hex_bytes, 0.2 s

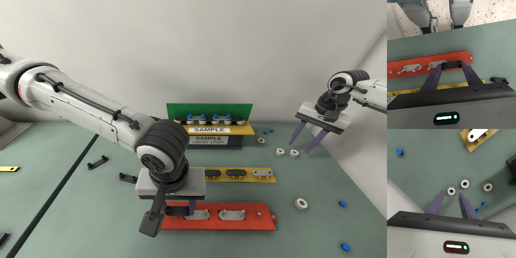R 418 427 370, 0 100 0, -70 0 71, 48. L -42 418 138, 0 100 0, -100 0 1, 63. Base. Camera 485, 0 68 74, 100 0 0

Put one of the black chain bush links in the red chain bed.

800800800800800800A0F7FE8018408008008009AF800800800
